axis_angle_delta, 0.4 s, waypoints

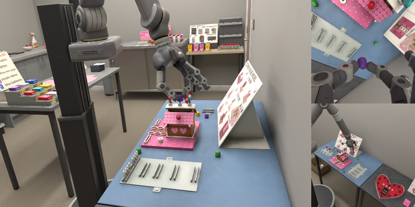R 438 -375 252, 25 -21 -95, 91 40 15, 13, tips 0 -20 175, 30 94 176, 0 16 177, -30 95 176. Base. Camera 410 -1261 546, -6 94 -34, 100 4 -9

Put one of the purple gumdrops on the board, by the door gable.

position: -7.7 6.5 -3.4; rotation: 0.01 0.00 1.00 24.7; gripper: 0.0; thumb: 0.0 0.8 -0.3; index: 0.0 0.0 0.0; middle: 0.0 -1.3 -0.5; ring: 0.0 0.0 0.0
base: 0.0 0.0 0.0
